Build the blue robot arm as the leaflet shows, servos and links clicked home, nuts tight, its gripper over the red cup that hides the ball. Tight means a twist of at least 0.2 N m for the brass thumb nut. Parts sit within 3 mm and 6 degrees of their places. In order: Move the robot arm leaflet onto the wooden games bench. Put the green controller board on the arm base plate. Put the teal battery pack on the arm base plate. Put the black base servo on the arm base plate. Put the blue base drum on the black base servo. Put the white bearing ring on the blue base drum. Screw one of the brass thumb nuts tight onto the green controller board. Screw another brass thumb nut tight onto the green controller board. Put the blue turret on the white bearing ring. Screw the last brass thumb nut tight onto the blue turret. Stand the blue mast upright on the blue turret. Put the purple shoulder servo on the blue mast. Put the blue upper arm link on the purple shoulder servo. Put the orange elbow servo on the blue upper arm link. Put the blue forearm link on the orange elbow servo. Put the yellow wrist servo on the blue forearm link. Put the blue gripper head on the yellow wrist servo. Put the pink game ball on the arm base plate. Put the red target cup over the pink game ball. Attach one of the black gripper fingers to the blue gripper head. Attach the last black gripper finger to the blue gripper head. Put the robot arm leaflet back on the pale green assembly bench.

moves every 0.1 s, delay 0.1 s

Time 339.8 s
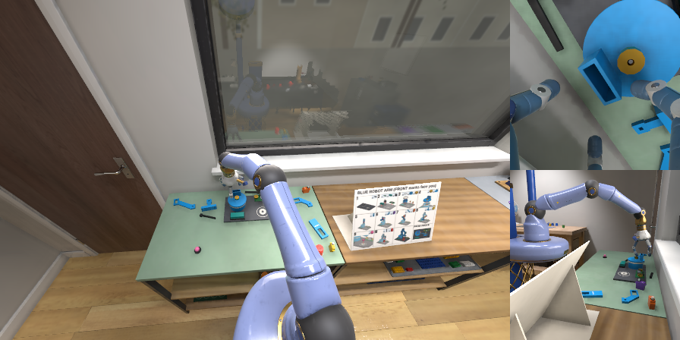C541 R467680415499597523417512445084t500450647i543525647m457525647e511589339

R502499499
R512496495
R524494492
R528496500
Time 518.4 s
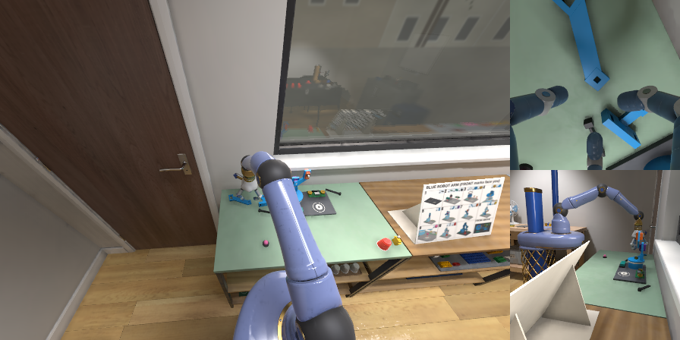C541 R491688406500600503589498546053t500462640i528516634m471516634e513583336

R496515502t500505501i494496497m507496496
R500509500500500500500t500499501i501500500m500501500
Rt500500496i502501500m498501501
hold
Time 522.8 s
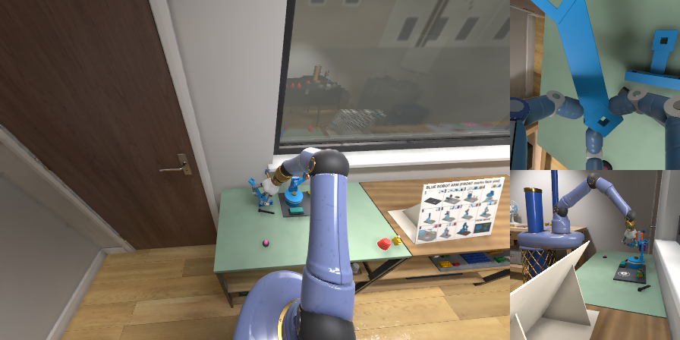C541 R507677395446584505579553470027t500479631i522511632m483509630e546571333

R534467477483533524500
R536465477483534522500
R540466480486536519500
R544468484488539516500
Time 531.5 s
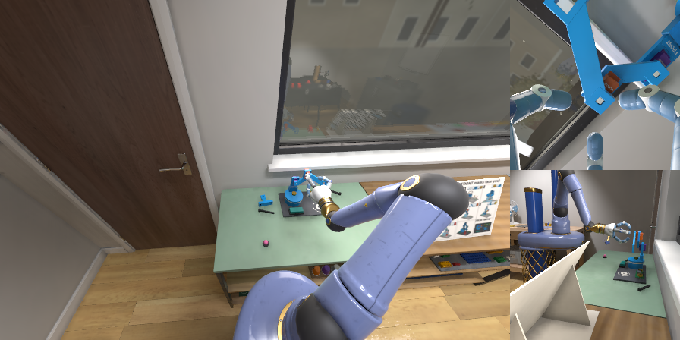C541 R570648400491511599403521489058t500463637i532519637m468518637e587567306

Rt500461507i534519507m466520507
Rt500476501i522513501m478512501
Rt500487498i513507498m487507498
Ri505503499
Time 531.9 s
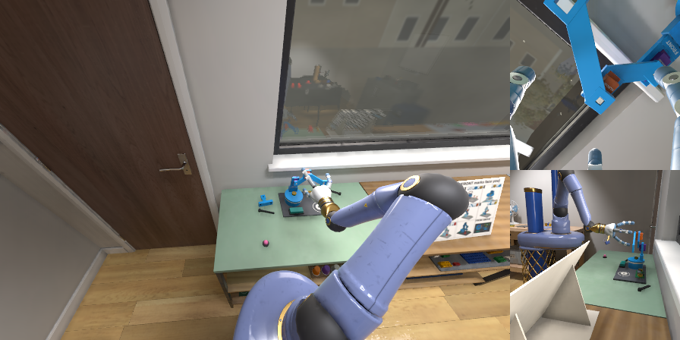C541 R570648400491511599403521489139t500422647i567539648m433538647e587567306

hold
Rt500499500m499501500
R502500499499500499500t500505500i497499500m503498500
R512503494497500494500t500513500i492496500m508495500
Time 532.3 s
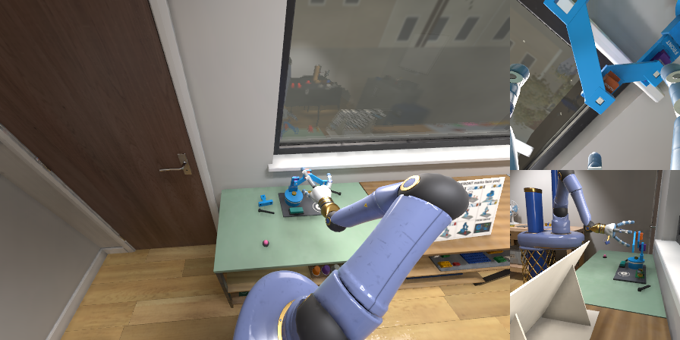C541 R570648400491511599403522489142t500418646i571541647m429541646e587567306

R523506489495499488500t500512500i490494500m511494500
R534509483493496480500t500510500i491494500m510494500
R542510480490494473500t500506500i491495500m510494500
R547511478487492468500t500504500i491495500m510494500
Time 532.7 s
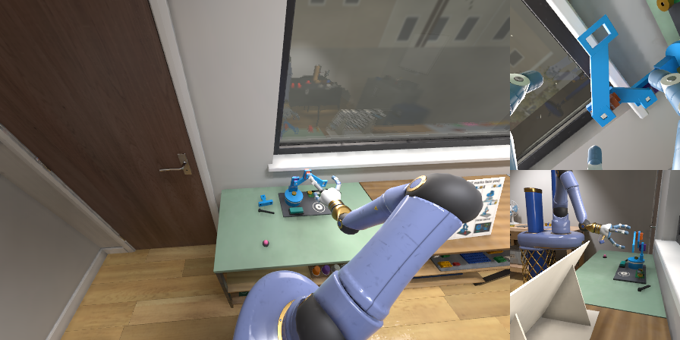C541 R581651394491521597411542482119t500433647i559534647m442533647e587564302

R547512477486490465500t500504500i491495500m510494500
R545512478486487465500t500506500i491495500m510494500
R544510480485485466500t500507500i491495500m511494500
R542510480485483467500t500508500i491495500m511494500
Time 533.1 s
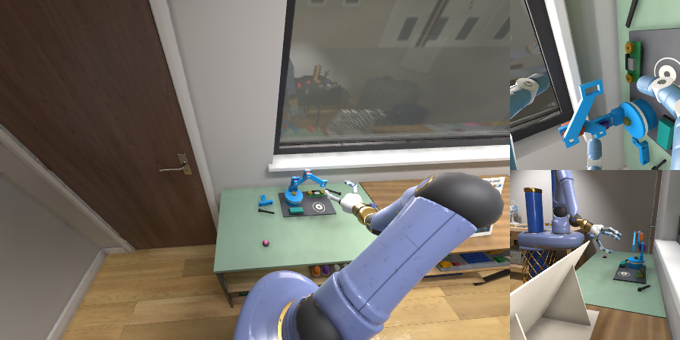C541 R602657384492545589448574458097t500440647i548528647m454526647e584558297

R540510481485481469500t500508500i490494500m511494500
R540510482484479470500t500508500i490494500m511494500
R539510482484478471500t500508500i490494500m511494500
R539510482485476472500t500509500i489494500m511494500
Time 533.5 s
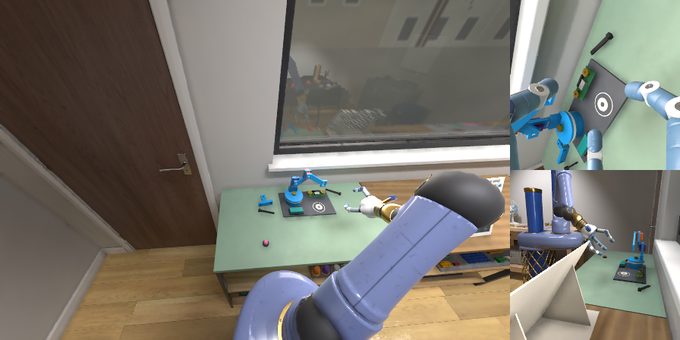C541 R620662375494567574502574433071t500450647i537521647m467519647e583557297

R539510482485474474500t500512500i489494500m511494500
R540511482484472476500t500512500i489493500m511494500
R541511481483470478500t500512500i488493500m507496500
R541512480483469480500t500513500i490494500m505497500
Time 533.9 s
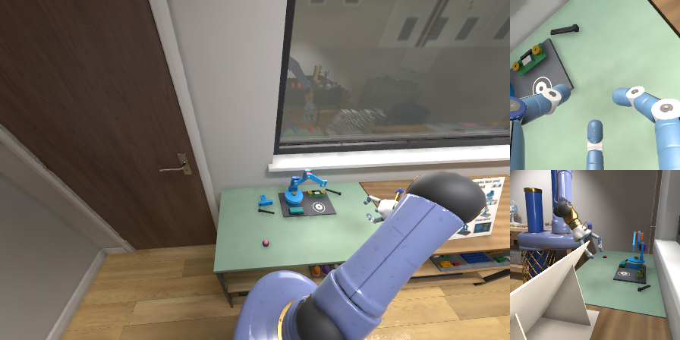C541 R638667367496584554555547431042t500464647i524514647m480512647e585562301

R542512480484469482500t500513500i494497499m503498500
R545512480484469485500t500512500i497498499
R545513480485469487500t500504498i492496497m508495497
R542514480486472490500t500502500i499499500m501499500
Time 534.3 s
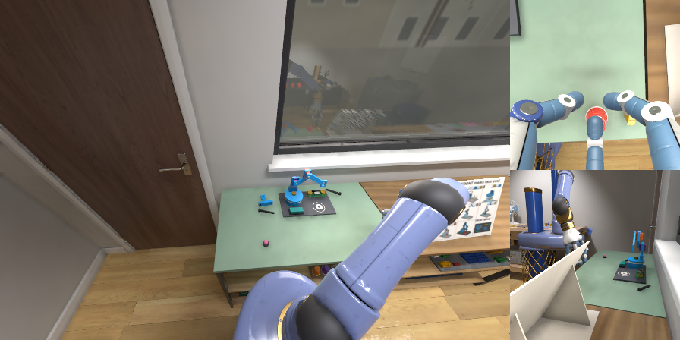C541 R657672357498595531590515459023t500479647i516509647m484509647e592573307

R537514482488477493500t500504499i497498499m504498499
R530515487492482495500t500510497i491495495m509495495
R524516490494487496500t500499500i501501500m498501500
R513516495497493498500t500498501i505503502m495503502
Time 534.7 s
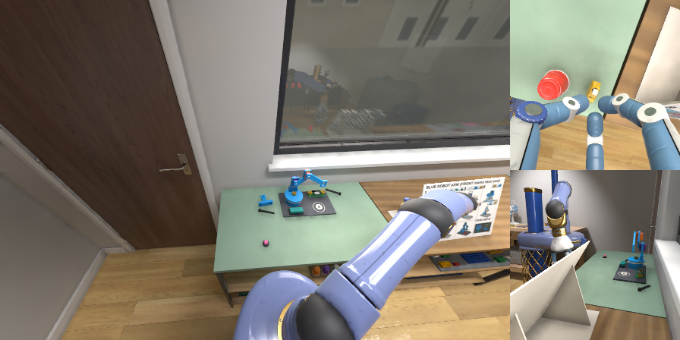C541 R672679350500599515599502490007t500486645i509505644m491505644e601590309

R505515499499498499500i507504503
R501509501
hold
hold
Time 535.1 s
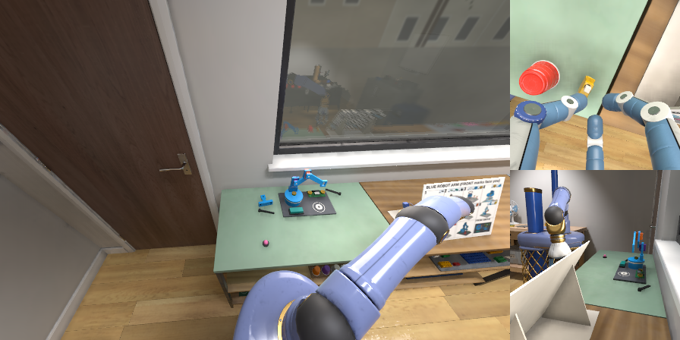C541 R675684349500599513600500494020t500482646i515509646m485509647e604598309

hold
Rt500490500i501500500m499501500
hold
hold
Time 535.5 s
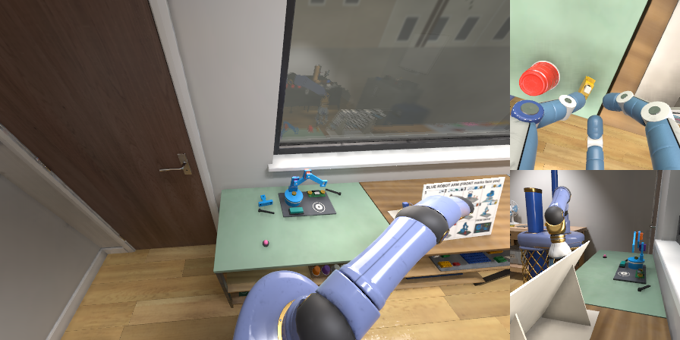C541 R675684349501599513600500494024t500477646i516509646m484509647e604598309

hold
hold
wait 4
R499510498
R498520497500499500500
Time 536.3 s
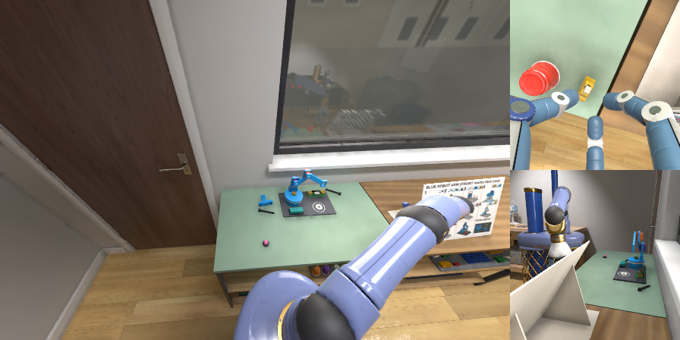C541 R675684349501599513600500494028t500472646i516509646m484510647e604598309

R499523498
R499520500
R499516501
R500511501
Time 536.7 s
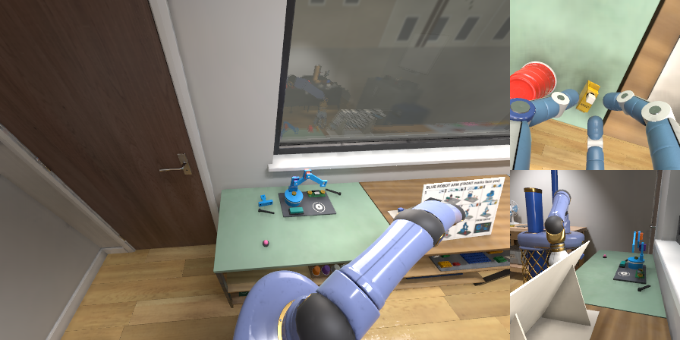C541 R674694348500599513600500495028t500472646i516509646m484510647e605602309

R500506501
hold
hold
R500500500
Rt500509501i495497501m505497501
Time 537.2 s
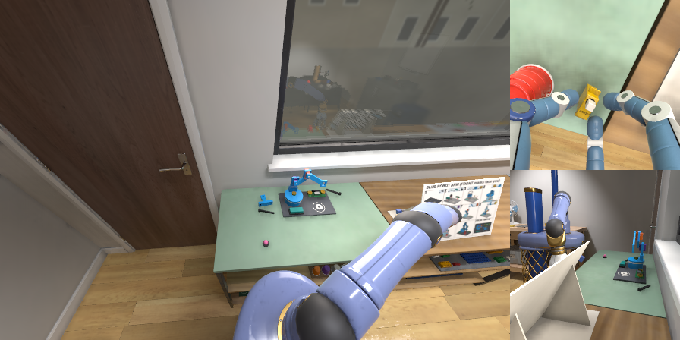C541 R674696349500599513600500495028t500472646i516509646m484510647e605604309

Rt500506503i493497500m507496499
Rt500506502i493496498m508495498
Rt500508500i491495496m509494496
Rt500509500i491495496m509494496
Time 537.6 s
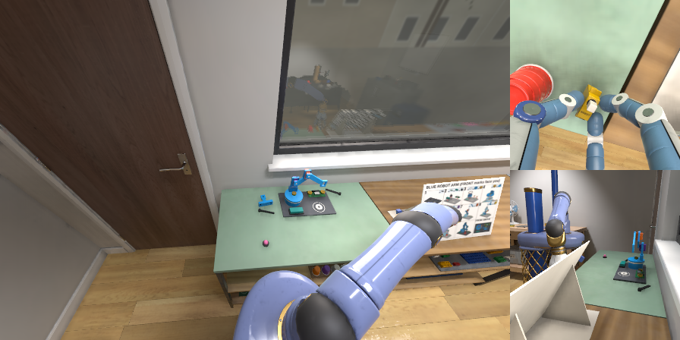C541 R674696349500599513600500495015t500478649i511507646m490506646e605604309

Rt500508501i492495497m509494495
Rt500510499i493493496m509493494
Rt500515496i492492495m509492493
Rt500521490i491491493m509491493
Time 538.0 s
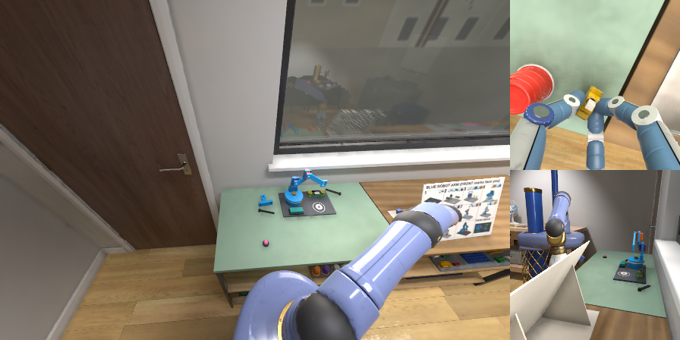C541 R674696349500599513600500495008t500480652i507505645m493505645e605604309

Rt500522490i491490493m509490493
Rt500522490i492489493m508489493
hold
hold
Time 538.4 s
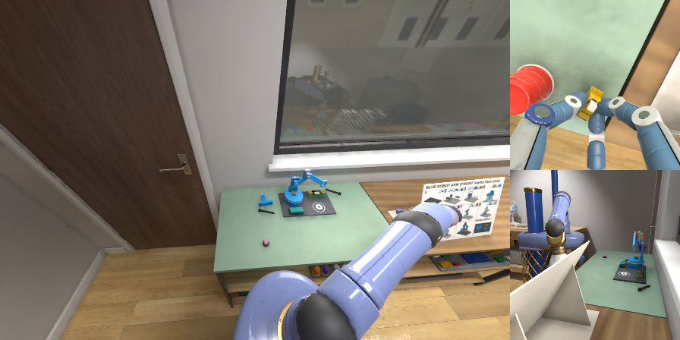C541 R674696349500599513600500495008t500482651i506506645m494506645e605604309

R499487499
R495473499502499502500
R481467506509497509500
R466469514515494515500
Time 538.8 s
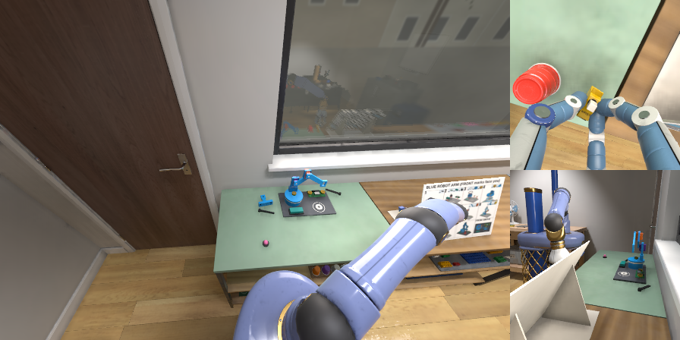C541 R672689349498599516600503496008t500482651i506506645m494506645e604599309

R458472519521491519500
R453474522526489520500
R453478523529488518500
R452481523531487515500
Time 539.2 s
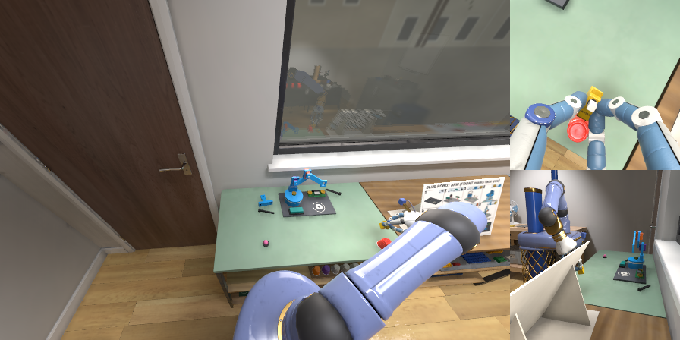C541 R652677358469585544595527515008t500482651i506506645m494506645e606589300

R451483523534490510500
R450485523536494506500
R449488523536499502500
R448491524536504499500
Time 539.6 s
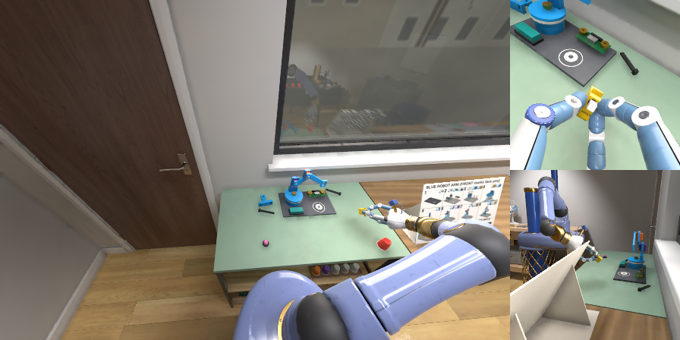C541 R631670369453551573588524540008t500482651i506506645m494506645e609586289

R448493523534509498500e515518467
R449494523532513498500e517532469
R453495523528515499500
R458496522523514500500
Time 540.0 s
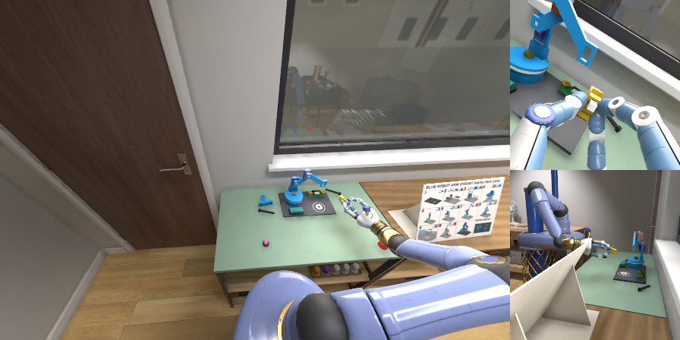C541 R609666381467511594594502533008t500482651i506506645m494506645e615592275

R465497521517512501500
R474498520512509501500
R485499518507505501500
R493500516503502501500
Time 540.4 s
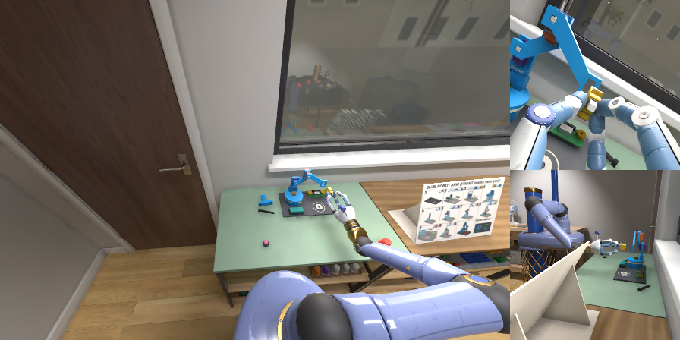C541 R595664390481490598598497518008t500482651i506506645m494506645e619611272

R497500510
hold
hold
hold
R500502504501500500500
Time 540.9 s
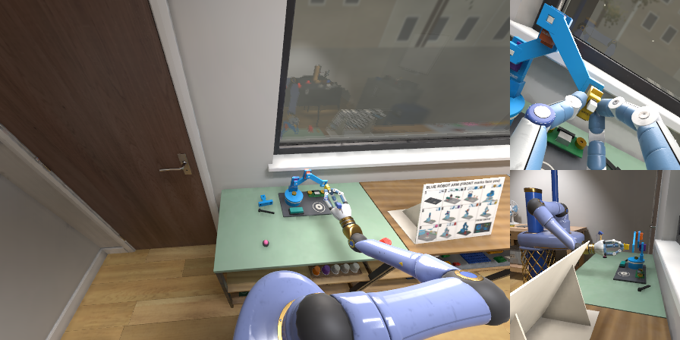C541 R594664393482488598598497517008t500482651i506506645m494506645e619614276

R499503508
R498503509501500499500
R499502507
R500501503
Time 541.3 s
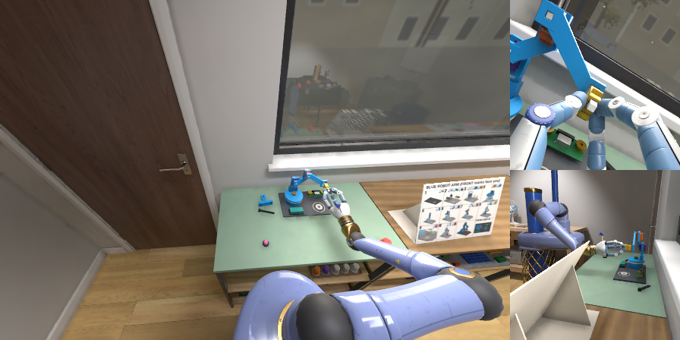C541 R594665396482487598598496518008t500482651i506506645m494506645e619616278

hold
hold
R500500501
R499500502500499500500
R499500503
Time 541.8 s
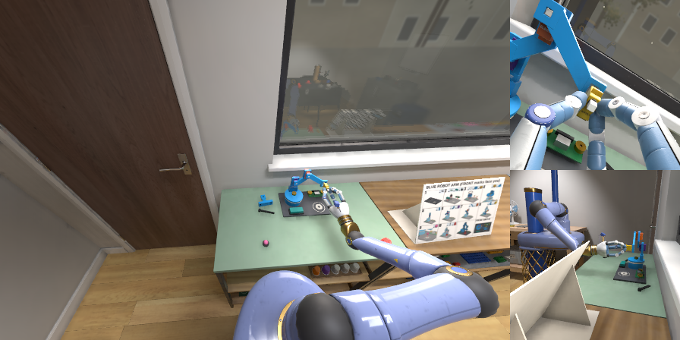C541 R594665397482487598598496517008t500482651i506506645m494506645e619617279

R500500503
R500500502
R499500502
R499499502
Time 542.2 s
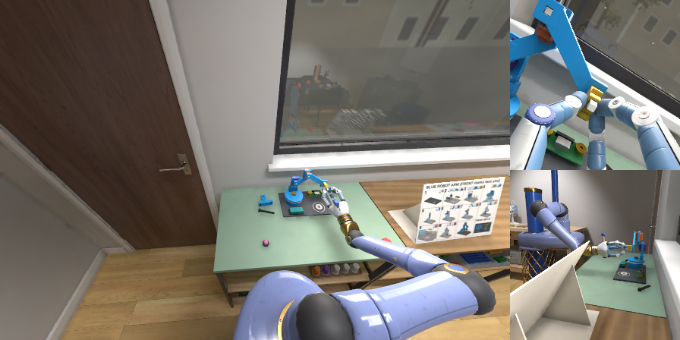C541 R594666398481487597598496518008t500482651i506506645m494506645e618617280

R500500502
R500500503
R500500504
R499500506
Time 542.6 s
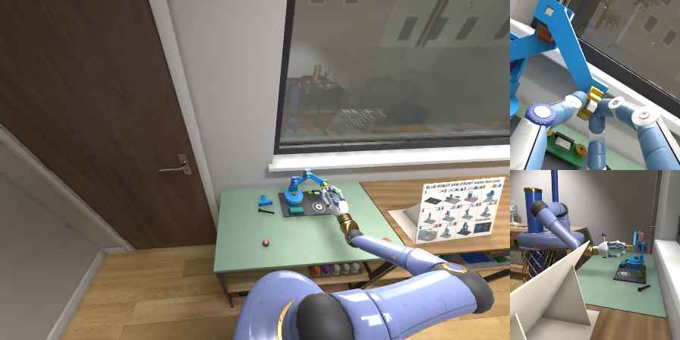C541 R593665399481487597598496518008t500482651i506506645m494506645e618617281

R499500506
R500500499
hold
hold
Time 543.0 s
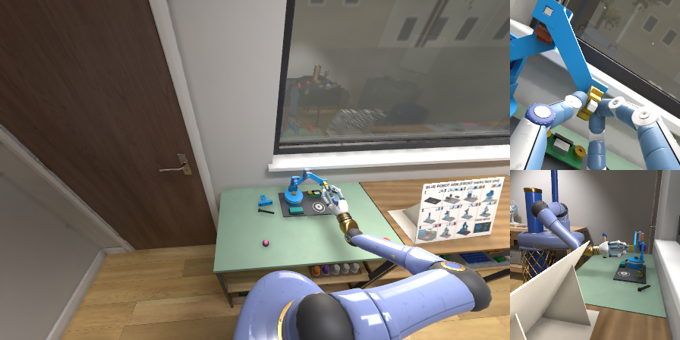C541 R594665399481487597598496518007t500482651i506506645m494506645e618617281

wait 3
R499501501
hold
R499500502
hold
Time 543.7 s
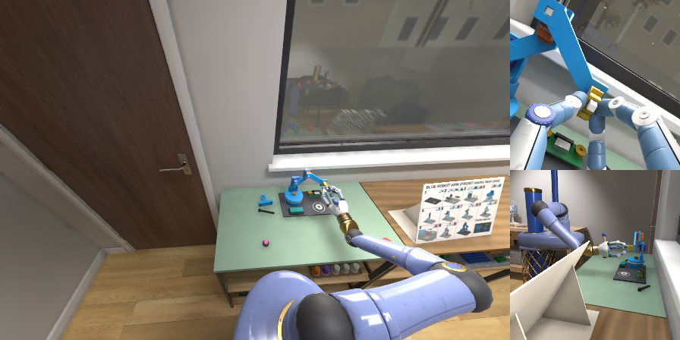C541 R593665399481487597598496518008t500482651i506506645m494506645e618617281

R500501501
R500501499
hold
R499501500
R498500500
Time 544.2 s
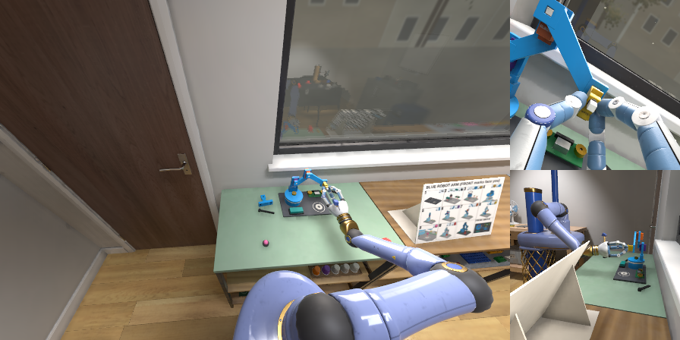C541 R594666399481487597598496518008t500482651i506506645m494506645e618617281

R499499500
R500500501
R500501502
R500501502
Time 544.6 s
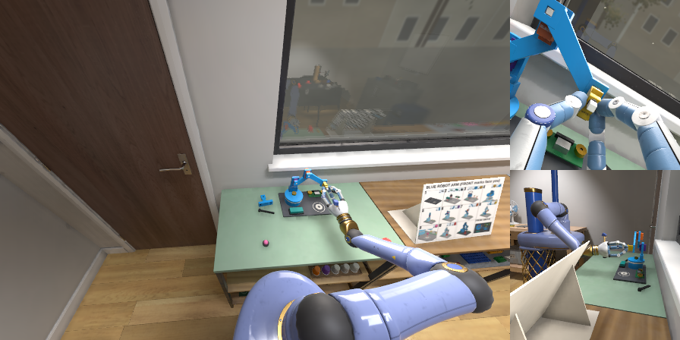C541 R593666399481487597598496518008t500482651i506506645m494506645e618617281

R500501502
R500500503
hold
R499500503
hold
R499500501
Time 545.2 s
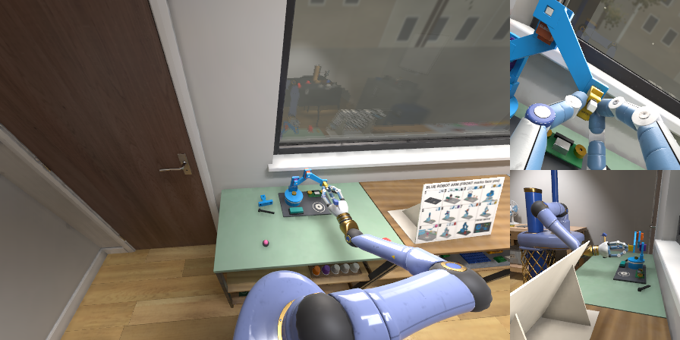C541 R594666400481486597598496518008t500482651i506506645m494506645e618617282

R499499500
hold
R500500502
R500500503
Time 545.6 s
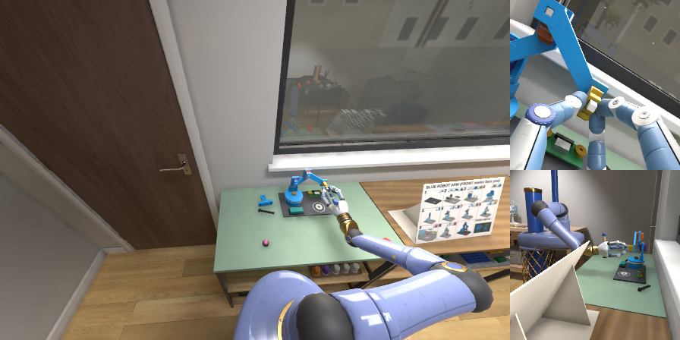C541 R593665399481487597598496518008t500482651i506506645m494506645e618617281

R499500503
hold
R500499501
R500500501
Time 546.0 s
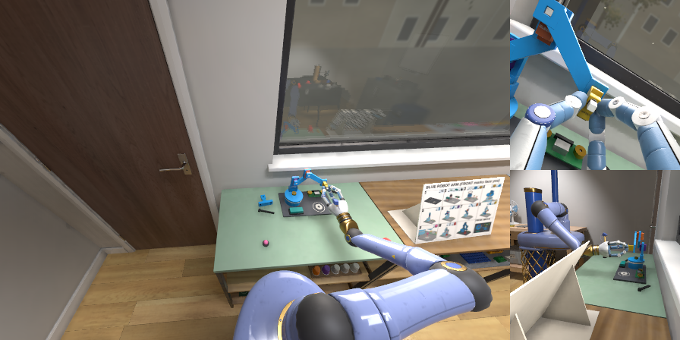C541 R593665400481487597598496518008t500482651i506506645m494506645e618617282

hold
hold
R500500501
hold
R500500502
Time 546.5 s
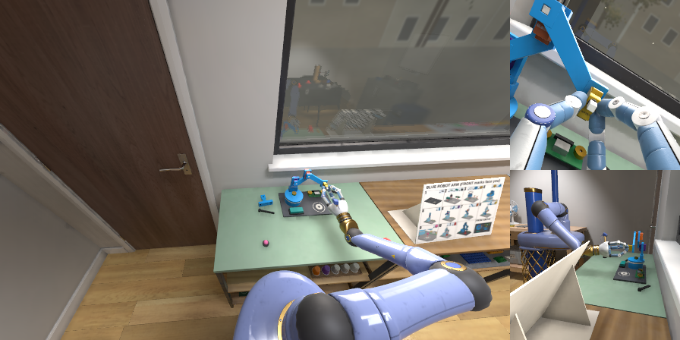C541 R593665400481487597598496518008t500482651i506506645m494506645e618617282

hold
R500500502
hold
R500500502
